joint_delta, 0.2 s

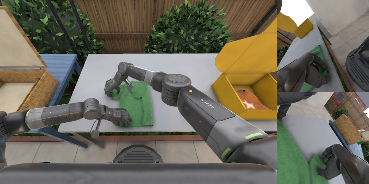R joints 68 -12 -93 33 113 -56 -85, 480 166 16, 12 4 -99, -40 92 -1, 28, tips 15 25 124, 21 70 125, 4 66 125, -12 68 121, -27 67 109. L joints 46 53 -85 121 64 -40 -21, 274 87 16, 0 -5 -100, -10 99 -5, 26, tips 15 -22 125, 21 -63 126, 4 -63 125, -13 -61 122, -28 -67 110. Torso joints 331. Base. Head 0 54. Camera 71 3 632, 57 0 -82, 0 -100 0

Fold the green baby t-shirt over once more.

R500503500501499499499493t500503500i500495500m500495500r500496500l500496500 L496499499495500508495488t500492500i500506500m500505500r500506500l500506500 E500499
